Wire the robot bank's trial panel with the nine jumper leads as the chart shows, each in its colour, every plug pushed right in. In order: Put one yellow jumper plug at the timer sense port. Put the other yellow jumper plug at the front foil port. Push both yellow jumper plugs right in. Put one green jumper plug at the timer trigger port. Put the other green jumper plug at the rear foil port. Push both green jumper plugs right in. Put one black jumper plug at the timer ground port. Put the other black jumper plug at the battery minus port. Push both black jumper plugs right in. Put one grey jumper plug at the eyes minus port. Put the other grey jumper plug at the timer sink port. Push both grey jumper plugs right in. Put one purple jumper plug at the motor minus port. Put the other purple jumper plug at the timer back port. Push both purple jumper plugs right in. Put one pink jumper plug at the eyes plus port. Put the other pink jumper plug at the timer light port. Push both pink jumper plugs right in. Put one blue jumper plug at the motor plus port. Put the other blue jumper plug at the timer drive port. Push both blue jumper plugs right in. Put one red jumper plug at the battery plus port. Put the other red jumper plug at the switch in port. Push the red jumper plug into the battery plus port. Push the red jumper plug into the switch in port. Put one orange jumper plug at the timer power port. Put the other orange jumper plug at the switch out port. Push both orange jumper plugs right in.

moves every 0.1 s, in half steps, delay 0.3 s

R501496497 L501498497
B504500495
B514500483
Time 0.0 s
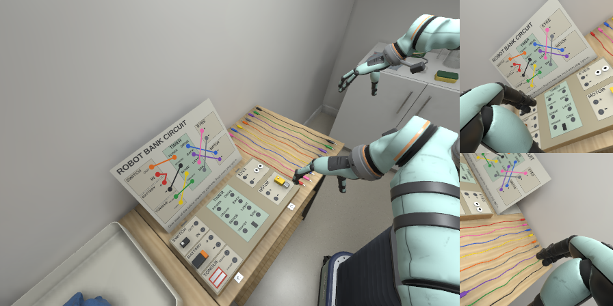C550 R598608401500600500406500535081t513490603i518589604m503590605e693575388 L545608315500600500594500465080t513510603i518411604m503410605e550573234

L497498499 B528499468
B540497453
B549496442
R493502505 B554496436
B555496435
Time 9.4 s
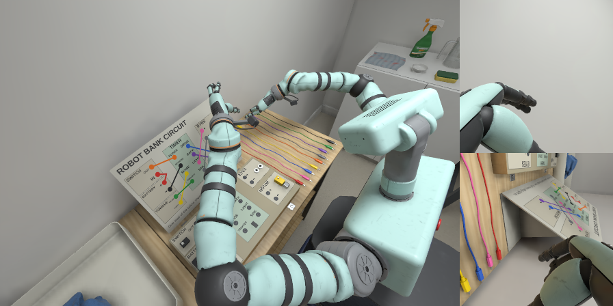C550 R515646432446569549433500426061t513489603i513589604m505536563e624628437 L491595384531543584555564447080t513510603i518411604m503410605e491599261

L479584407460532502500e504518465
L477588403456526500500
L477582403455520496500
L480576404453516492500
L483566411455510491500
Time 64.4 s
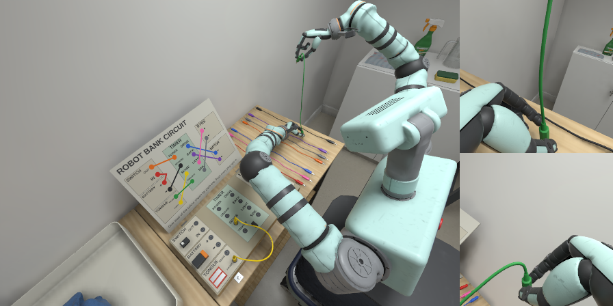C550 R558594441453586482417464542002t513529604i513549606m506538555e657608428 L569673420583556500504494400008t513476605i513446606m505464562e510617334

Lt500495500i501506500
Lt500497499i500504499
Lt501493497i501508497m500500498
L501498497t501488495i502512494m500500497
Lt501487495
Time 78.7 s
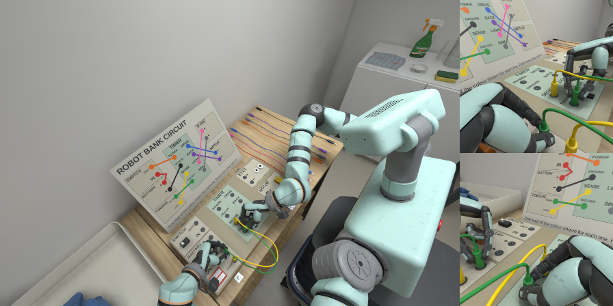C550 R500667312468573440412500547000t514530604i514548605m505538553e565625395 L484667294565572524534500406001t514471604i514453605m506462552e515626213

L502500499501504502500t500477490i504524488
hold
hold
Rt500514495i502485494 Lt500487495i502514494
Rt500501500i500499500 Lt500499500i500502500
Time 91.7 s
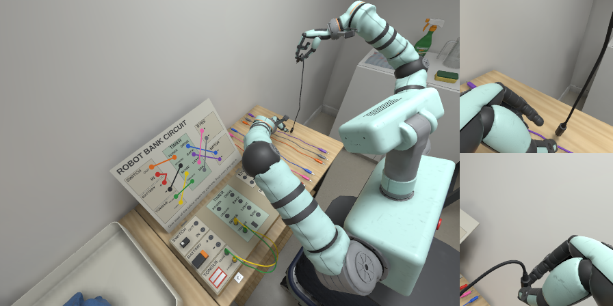C550 R558595441453586482417464543003t513528604i514548606m506538553e656608428 L549663419573568509521490403012t513478604i513444605m506463562e512599326

hold
hold
hold
hold
hold
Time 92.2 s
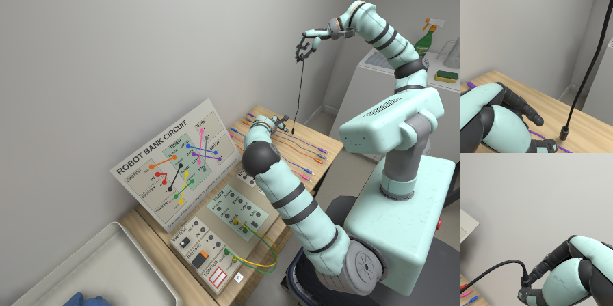C550 R558595441453586482417464543003t513528604i514548605m506538555e656608428 L549663419573568509521490403012t513478604i513444605m506463562e512599326

hold
hold
hold
L502502499504504498500
L505508502508506499500
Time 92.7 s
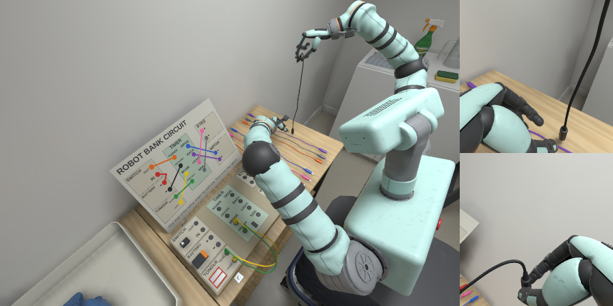C550 R558595441453586482417464543003t513528604i514548605m506538555e656608428 L549663419573568509521490403012t513478604i513444605m506463562e512599326

L508518508514510498500
L509524511521514497500
L513526514525516498500
L515526513523514499500
L517520510516510497500
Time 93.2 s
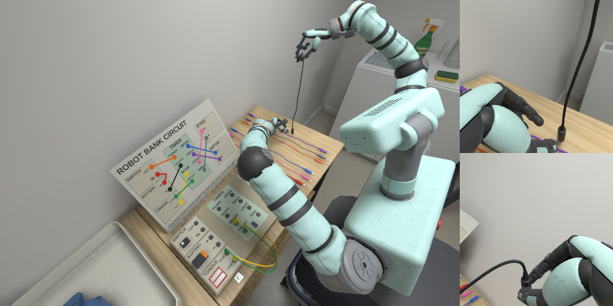C550 R558595441453586482417464543003t513528604i514548605m506538555e656608428 L550666421574566510515498401012t513478604i513444605m506463562e509604327

L519512505512506497500
L522506501
L523502499
L516500497
L510498498
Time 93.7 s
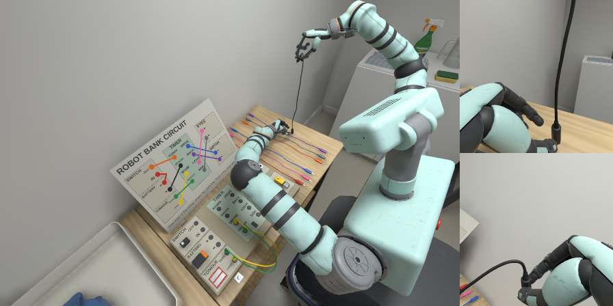C550 R558595441453586482417464543003t513528604i514548605m506538555e656608428 L555672424576564512505514401012t513478604i513444605m506463562e504622330

hold
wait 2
Lt500496500i500505500
hold
Li500505500
Lt499497500i500505500
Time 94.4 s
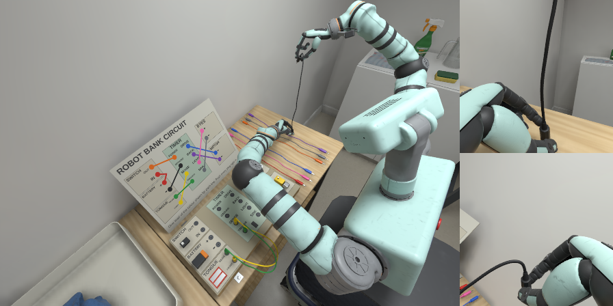C550 R558595441453586482417464543003t513528604i514548605m506538555e656608428 L558673425576563513505514401012t513478604i513444605m506463562e504622331

Lt500497500i501505500
Lt500497500i501505500
Lt500499500i500503499
Lt501494498i501507497m500500499
Lt501489497i502510496m500500497
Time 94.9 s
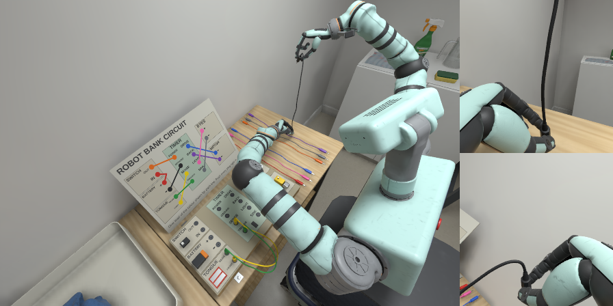C550 R558595441453586482417464543003t513528604i514548605m506538555e656608428 L558673425576563513505514401004t513473604i513451606m506463562e504622331

Lt501488496i502511496
Lt501488496m500500497
Li501511496m500500497
Li502512496
Lm500500497
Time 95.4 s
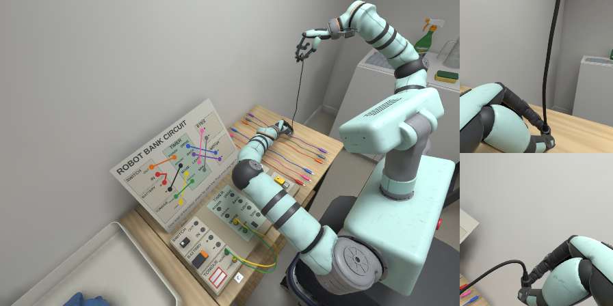C550 R558595441453586482417464543003t513528604i514548605m506538555e656608428 L558673425576563513505514401001t513472604i514452605m506463559e504622331

hold
R499496494 L500492496
R495498489497498499500 L499482494i501512495m500500498
R487500480 L495466489498500501500
R479502468495496498500e486492502 L490450482499498503500
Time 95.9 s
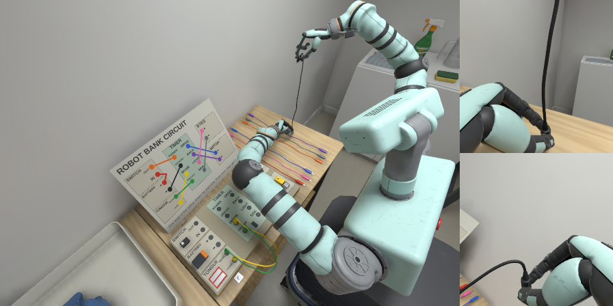C550 R558595441453586482417464543003t513528604i514548605m506538555e656608428 L558673425576563513505514401001t513472604i514452606m506463555e504622331

R471506454492494497500 L484440472499500503500
R464512442491494495500 L473438457497502503500
R458518433489494496500t501506499 L463442444495504504500
R453522427489494496500 L455448432495508504500
R451526423489494496500t501508498i501493498 L452452425497510503500
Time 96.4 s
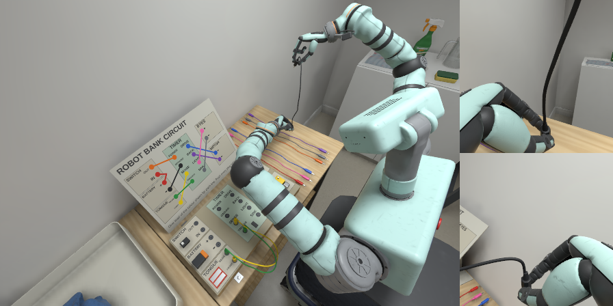C550 R552597433456586476415468542003t513528604i514548605m506538555e652606429 L555662420575565512505513401001t513472604i513453605m506463554e503609324

R452526420491492495500t501509497i501491497m500500499 L450454421495510504500
R452524420489492496500t500510497i501490497e455488502 L448456420495510504500
R453524422489494496500t501511497i502489496m500500498 L448458420495510504500
R456526423492494497500t501512496i502487495 L448464420495508504500
R456526423492494497500t501510497i502489496 L445472419495506504500
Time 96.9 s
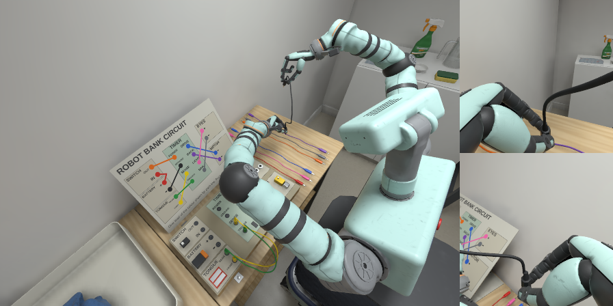C550 R539604413462586465411476539002t514529604i513548606m506538554e642604430 L542649401573568506499510400001t513472604i513453605m506463554e498596305

R456526423492494497500t501512496i502488496 L443480420495504504500
R458524424492494497500t501510497i502490497 L441490419497502503500
R462524427492496497500t501511496i502488496 L438496418497500503500e482512425
R460524428493496499500t501512496 L438498418497498503500e480524424
R460526428493496499500t501510497i501489496 L438498418497498503500e485526426
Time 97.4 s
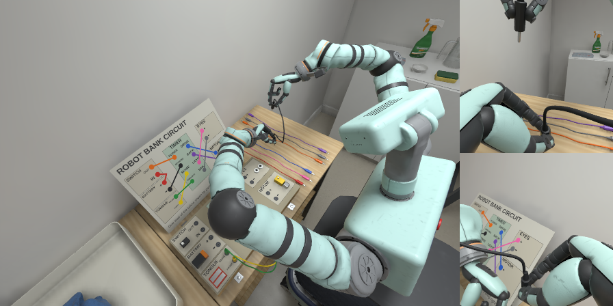C550 R528611394467584457408482536002t513529604i514548606m506538553e630602429 L528642382571570501494507400001t513472604i513453605m506463554e496591288

R460526428495496498500t501511496i501488495e439492481 L438498418497498503500e488532427
R462524427495496498500 L439498420495498504500e489538430
R462524427492496497500 L439498420495498504500e494538435
R462526429492496497500t501512496 L439498420
R462524429493496499500 L439500420497498503500
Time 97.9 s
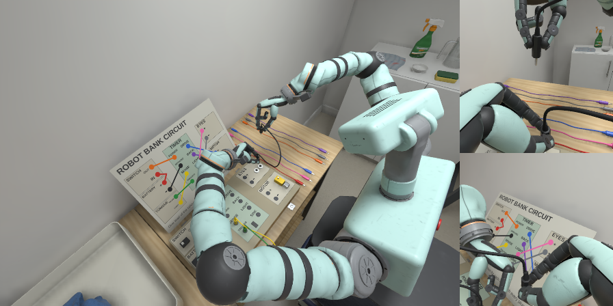C550 R516619374471582450406487533001t513529604i513548606m506538553e614599426 L511642360569572502497506400001t513472604i513453605m506463554e492597265

R462524429493496499500 L439498420495498504500
R461526430493496499500 L441498419495498504500
R460528433493496499500 L444498417495496504500
R458530433493494499500 L452498414497494503500
R457536436492494497500 L460500413497490503500
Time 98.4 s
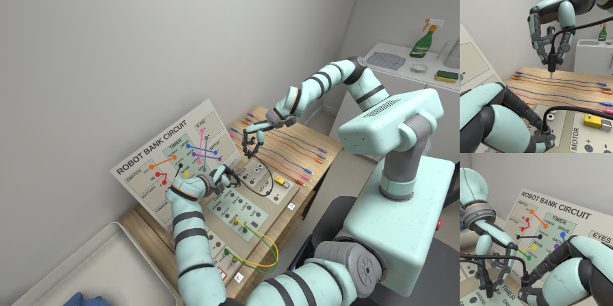C550 R504627352477579443405493529002t513529604i513547606m506538553e593600415 L492642336567574502500503400001t513472604i513453605m506463554e493607244

R454542439490496498500 L470502411495488504500
R455546448491496500500 L478508416495486504500
R464548457493496499500e454538465 L485518430495486504500
R474552470 L488530448497486503500t502488496i502511496m500499499e523524468
R485556480498500501500 L492540466498488501500
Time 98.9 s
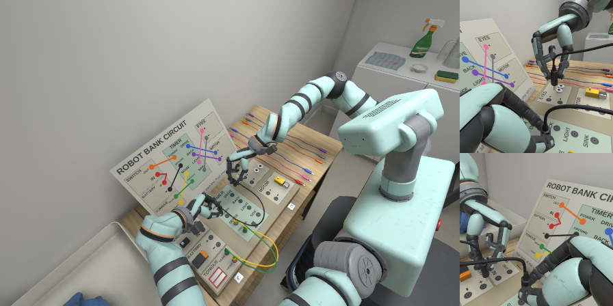C550 R491638333482575436403498525002t513529604i513547605m506538553e576608404 L480643312564576507509501400001t513472604i513453605m506463554e500618228

R493554488 L497546479498490501500
R496550491t501510497i502490497 L499546487498490501500
R499538492t500506498i501494498 L499534492498492501500
R502524495t500505499i501495499m500500501 L499520494
R504512498i501494498 L501510497500498500500
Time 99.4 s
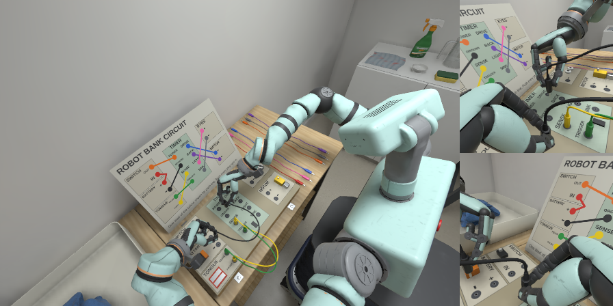C550 R485652327484574434403500523002t513529604i513547605m506538553e570614400 L477653302562577513520500402002t513472604i514453605m506462553e505623221

Rm500500502
R503498501
L504496498
hold
hold
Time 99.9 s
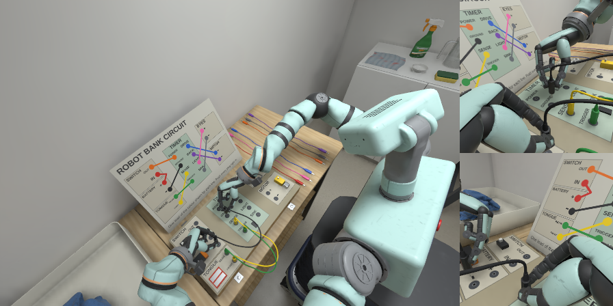C550 R484659325484574434403499523002t513528604i514548606m506538554e569618399 L476659300562577515524500403002t513472604i514453605m506462553e506624220

hold
R505498502 L505496502
R508498503 L506496504
hold
hold
hold
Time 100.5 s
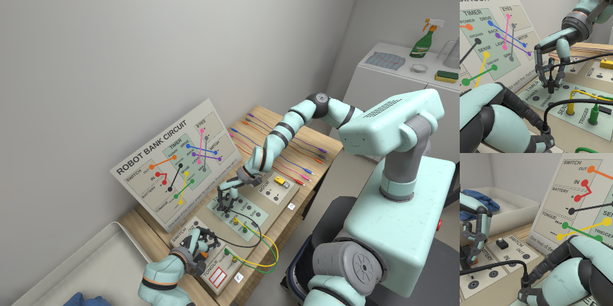C550 R484659326484574434403499523003t513528604i514548606m506538555e569618399 L477659301562577515524500403002t513472604i514453605m506462553e506624220

R503502501 L502500499
R503510501498500501500 L503506501
R503516501496500502500 L503512501500498500500
R503516501 L503514501
R503512501498500501500 L503512501
R504510500 L504508498
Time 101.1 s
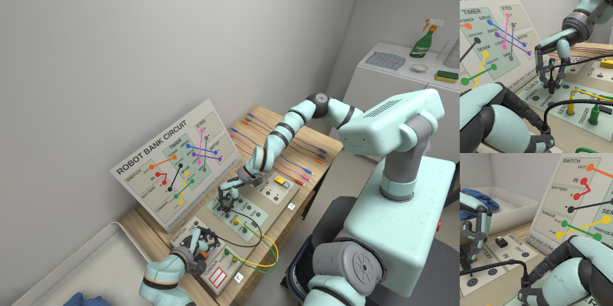C550 R484661326484573434403499523003t513528604i514548606m506538555e569621400 L477660301562577515525500403002t513472604i514453605m506462553e506624220

R504508500 L504504498
L504502500
R503500501 L503500501
hold
R504498498
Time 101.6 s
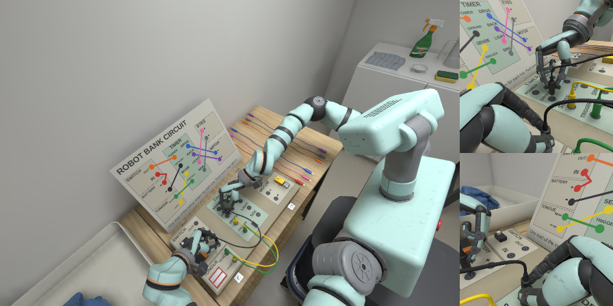C550 R484665326483572433403499523003t513528604i514548606m506538555e568623401 L476664301562577516525500403002t513472604i514453605m506462553e506624220

hold
hold
hold
R503502501502500499500t501508498i501493498 L504502500t503486496i502513495
R503506501t501510497i501492497m500500499 L504506500497500503500t503482493i503518492
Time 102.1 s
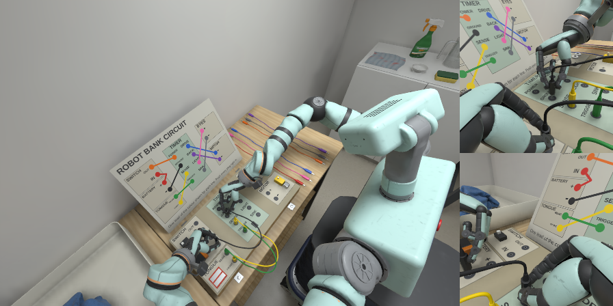C550 R484665326483572433403499523003t513528604i514548606m506538555e568623401 L476664301562577516525500403002t513472604i514453605m506462553e506624220

R502506499t501511497i501490497 L504506500t502481493
R502506499t501512496i502488496m500500498 L502504499i503519491
Rt501514495i503486495
Rt501516494i503484493 L502502499
Rt501517493i502482492 Lt502481492
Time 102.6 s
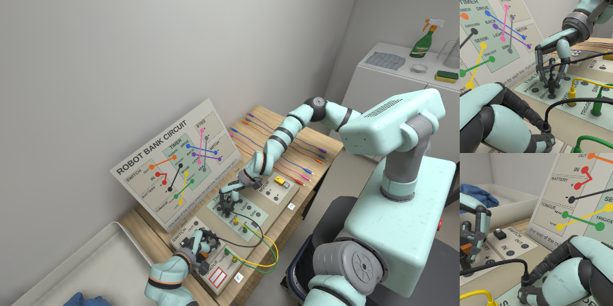C550 R484666326483573433403499523002t514529604i513548606m506538554e568624400 L477665301561578515525499403001t514471604i515453605m506462553e506624220

Rt501519492i501480491
hold
hold
hold
hold
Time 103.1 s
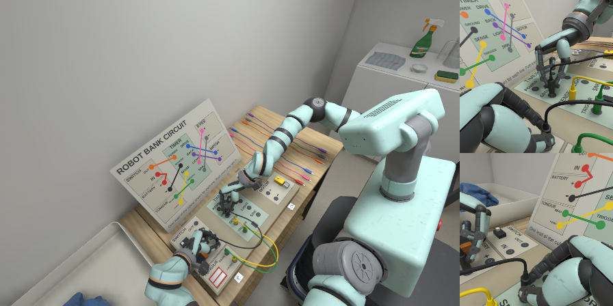C550 R484666326484573433403500523000t514530604i514548606m506538553e568624400 L476666301561578515525499403001t514471604i515453605m506462553e506624220

hold
hold
hold
R504496498t501514495i502484494 L503496501t502486495i502515494
Rt500505498i500495498 Lt500495499i500505499
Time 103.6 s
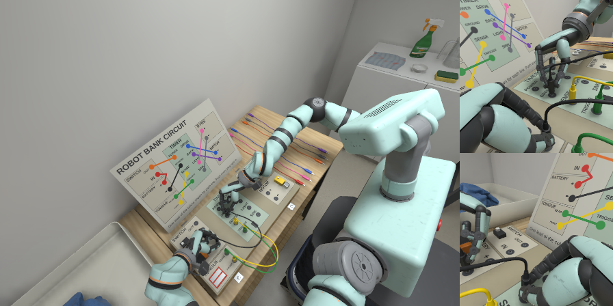C550 R484666326484573433403499523000t514530604i514548606m506538553e568624400 L476666301561578515525499403001t514471604i515453605m506462553e506624220

Rt500499500i501500500 Lt500501500i499500500
Ri501501500 Li498499500
Rt500498500i500501500 Lt500502499i499499499
R503498501t501498500i500502500 Lt500502500i499498499
Rt500495500i499506499m500500501 Lt500504500i499496499
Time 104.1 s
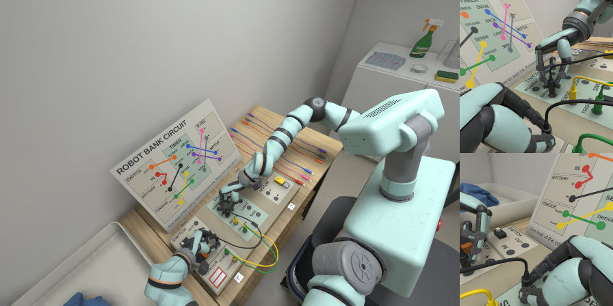C550 R484666326484573433403500523003t513528604i514549606m506538553e568624400 L476665301561578515525499403003t514473604i515451606m506462553e506624220

Rt500495500m500500502 Li500497500
Rt499497500i499504499m500499506 Lt500501500i500496500m500501504
Rt499500500i499501500m500499503 Lt499500500i499498500m500502506
Rm500499505 Lm500502506
Ri500499500m499500504 Li499499500m499500505
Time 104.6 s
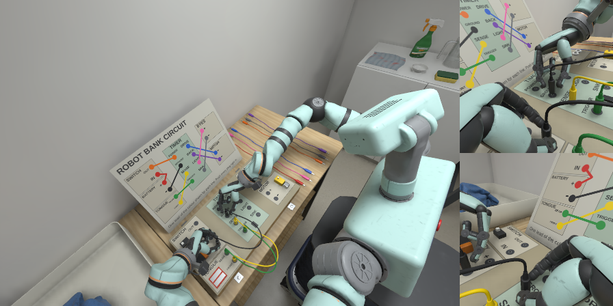C550 R484666326484573433403500523011t513523604i513555605m506537555e568624400 L476666301561578515525499403009t514477604i514447605m506462554e506624220

Rm499500504 Lm500500502
Rm500500502 Lm500500502
Rm500500502 Lm500500502
R504496498 L504496498501500497500
R503492497 L504496498503500492500
R502490495499500498500 L504496500506500489500
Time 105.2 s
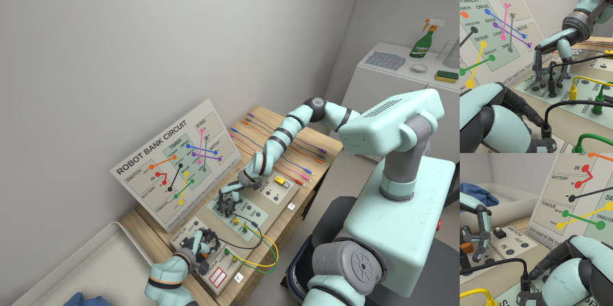C550 R484666326484573433403500523010t512524604i513555605m505536561e568624400 L476666301561578515525499403009t513476604i513445605m506464561e506624220

R502492495 L504496500505500491500
hold
hold
Rt500501500i500498500 Lt500499500i500502500
Rt500504500i500495500 Lt500497500i500504500
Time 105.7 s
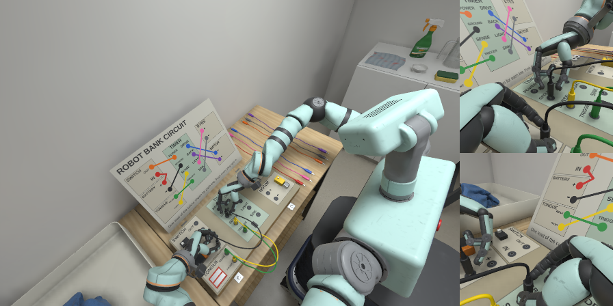C550 R484665325484573433403501523010t512524604i513555605m505536563e568623400 L477665301566573517525500403009t513476604i513445605m505464562e505623221

hold
Ri500495500 Lt500497500i500504500
Rt500503500i501495500 Lt499497500i500504500
Ri501495500 Li500504500
Rt501503499i501495498 Lt500501500i501505500
Rt501513495i502487494m500500498 Lt501493498i501508497m500500499
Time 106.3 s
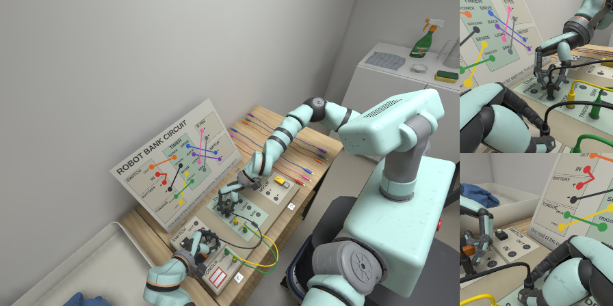C550 R484665325484573433403501523003t513527604i513549606m505536563e568623400 L477665301566573517525500403004t513473604i513450605m505464562e505623221

Rt503522491i504479489m500500497 Lt502483494i503516493m500500498
Rt503524490i504478489 Lt503475489i504521488m500500497
R504496500500498500500m500500497 L504498500500502500500
R504500500500484500500 L503498501500516500500t503476490i504521489m500500497
R503502501501470502500m500500497 L501500502500532500500
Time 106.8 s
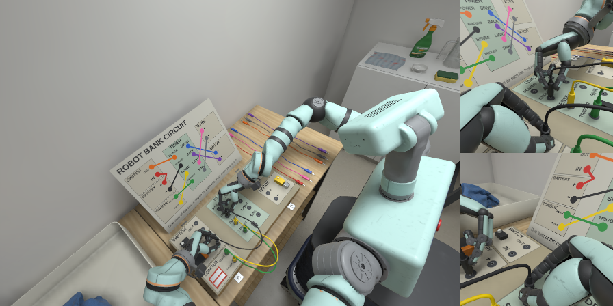C550 R484665325484573433403501523000t513529604i514547605m505536560e568623400 L477665301566573517525500403001t513472604i514453605m505464560e505623221

R499504503501462502500 L500504504500538500500m500500497
R498506501500466500500 L502506505500532500500
R500508500500494500500m500500497 L503506501498506501500
R504508498500524500500 L502506495498478501500m500500498
R507506497502536499500 L503504492500464500500
